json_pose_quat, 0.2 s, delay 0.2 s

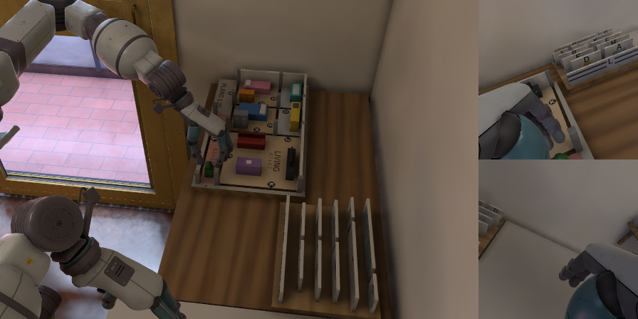R 651 -74 250, 0 -1 -100, 100 -5 0, 119, tips 21 -14 152, 30 130 154, 6 130 155. L 539 498 70, 7 -24 -97, -98 -21 -2, 30, tips 21 -33 154, 29 -84 155, 6 -83 155. Base. Camera 947 -425 1042, -23 68 -70, 95 33 0
{"right": {"position": [0.651, -0.074, 0.250], "rotation": [0.004, 0.725, 0.688, 0.000], "gripper": 0.119, "thumb": [0.021, -0.014, 0.152], "index": [0.030, 0.130, 0.154], "middle": [0.006, 0.130, 0.155]}, "left": {"position": [0.539, 0.498, 0.070], "rotation": [0.070, 0.771, -0.624, 0.104], "gripper": 0.030, "thumb": [0.021, -0.033, 0.154], "index": [0.029, -0.084, 0.155], "middle": [0.006, -0.083, 0.155]}, "base": [0.000, 0.000, 0.000]}

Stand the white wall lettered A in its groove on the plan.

{"left": {"position": [0.600, 0.454, 0.116], "rotation": [0.038, 0.771, -0.628, 0.097], "gripper": 0.016, "thumb": [0.022, -0.044, 0.152], "index": [0.029, -0.075, 0.154], "middle": [0.006, -0.077, 0.154]}}
